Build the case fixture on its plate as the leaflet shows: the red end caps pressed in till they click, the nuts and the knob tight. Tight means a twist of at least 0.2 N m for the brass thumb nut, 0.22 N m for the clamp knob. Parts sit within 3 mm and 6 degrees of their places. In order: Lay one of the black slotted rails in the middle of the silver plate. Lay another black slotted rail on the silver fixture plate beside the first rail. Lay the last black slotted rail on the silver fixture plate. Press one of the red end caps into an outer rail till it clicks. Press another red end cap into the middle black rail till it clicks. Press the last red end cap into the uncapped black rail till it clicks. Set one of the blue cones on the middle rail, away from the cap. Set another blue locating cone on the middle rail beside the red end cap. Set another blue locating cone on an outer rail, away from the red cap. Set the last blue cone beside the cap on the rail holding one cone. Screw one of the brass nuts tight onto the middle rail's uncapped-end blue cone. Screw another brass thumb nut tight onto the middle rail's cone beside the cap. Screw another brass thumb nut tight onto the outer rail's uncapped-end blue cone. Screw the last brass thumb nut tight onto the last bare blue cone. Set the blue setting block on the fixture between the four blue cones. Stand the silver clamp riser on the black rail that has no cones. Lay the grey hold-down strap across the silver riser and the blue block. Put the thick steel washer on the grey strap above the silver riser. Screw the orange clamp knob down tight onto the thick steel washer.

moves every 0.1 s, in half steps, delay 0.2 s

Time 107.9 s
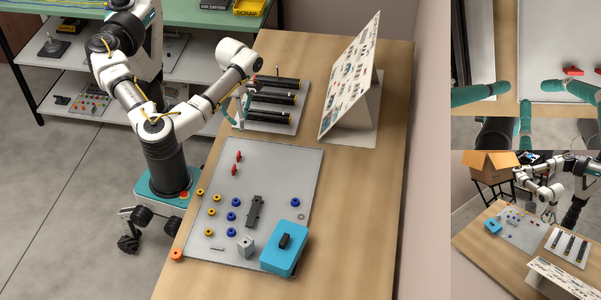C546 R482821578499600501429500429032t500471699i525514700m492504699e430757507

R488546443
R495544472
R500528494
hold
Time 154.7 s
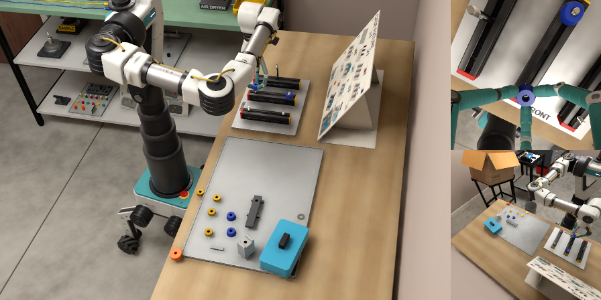C546 R499824633499600499472499404020t500483698i514509698m486508698e471760550

R499512503
R499512503
R499512503
R499512503
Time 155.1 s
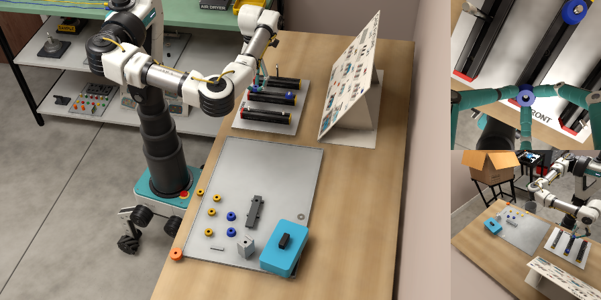C546 R499827632500600499472499404020t500483698i514509698m486508698e471761549

R499512503
R499512503
R499512503
R499512503
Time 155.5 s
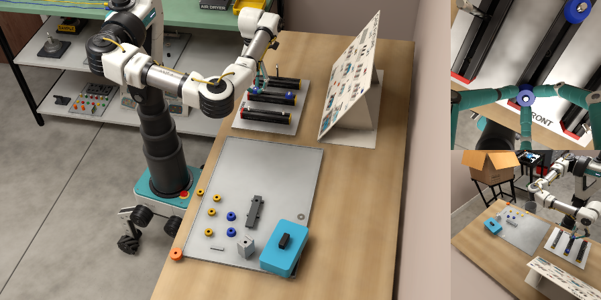C546 R499829633500600499472499404020t500483698i514509698m486508699e471763549

R499512503
R499498503
hold
hold
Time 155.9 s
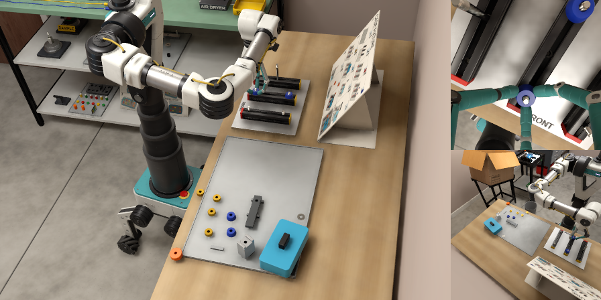C546 R499831633500600499472499404020t500483698i514509698m486508698e471764549

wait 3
Rt500511497i484490494m517491494
Rt500505499i493496498m507496498
Rt500499500i501500500m499500500
Rt500499500i501501500m499501500
Rt500498500i501501500m499501500
Rt500498500i501501500m499501500
Rt500496500i504502500m496502500
Rt500493500i507504500m492504500
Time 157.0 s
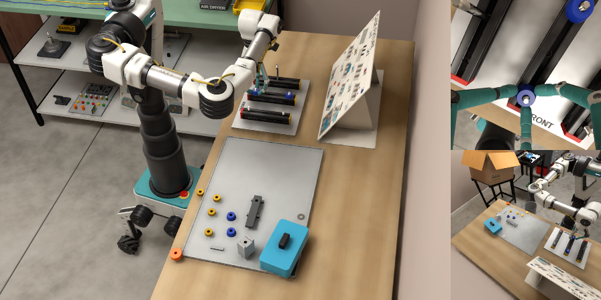C546 R499831633500600499472499404025t500481699i516510699m484509699e471763549

Rt500493500
Rt500495501i504502501
hold
Ri501500500
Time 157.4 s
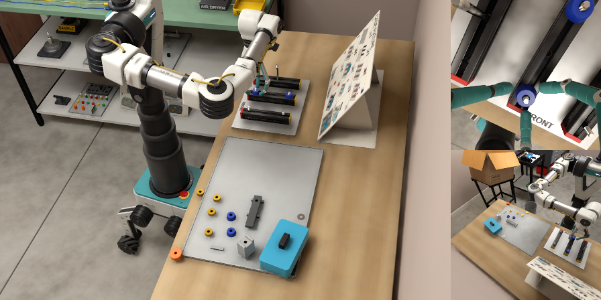C546 R499831633500600499472499404040t500473699i523514699m477513699e471763549

hold
R499482503
R500464500
R495448480
R489444451
R483458415
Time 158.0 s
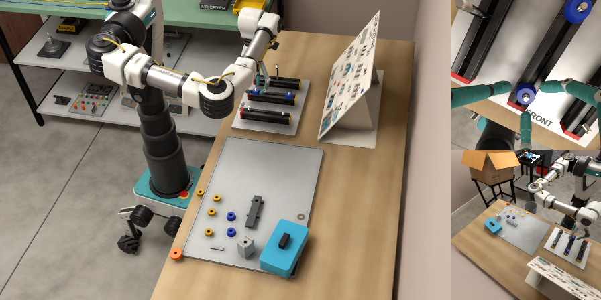C546 R499828632500600499472499404042t500472700i524514699m476514699e471762549

R477476387
R473492374
R473496369
R472498372
